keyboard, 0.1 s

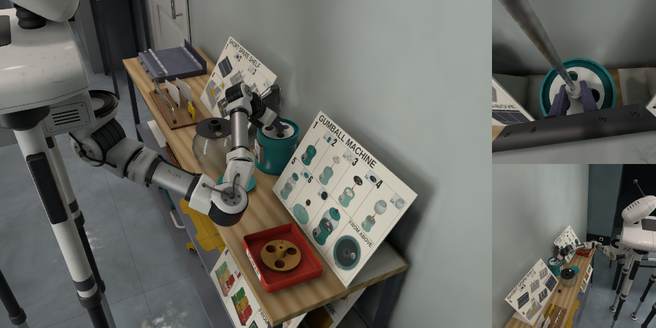R 110 756 1216, 58 71 40, 57 -1 -82, 24. Camera 909, 0 60 80, 100 0 0

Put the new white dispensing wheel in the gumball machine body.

> f5 x23
